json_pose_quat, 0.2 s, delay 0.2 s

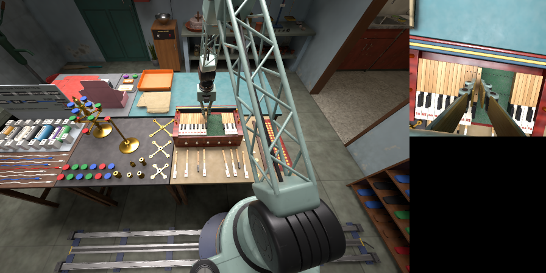R 809 -45 180, 0 0 -100, -25 -97 0, 11. Base. Camera 50 189 1000, 56 -17 -81, -28 -96 0
{"arm": {"position": [0.809, -0.045, 0.180], "rotation": [0.001, 0.992, -0.128, -0.002], "gripper": 0.011}, "base": [0.000, 0.000, 0.000]}

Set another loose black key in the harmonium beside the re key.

{"arm": {"position": [0.809, -0.044, 0.173], "rotation": [0.000, 0.991, -0.132, -0.002], "gripper": 0.000}}
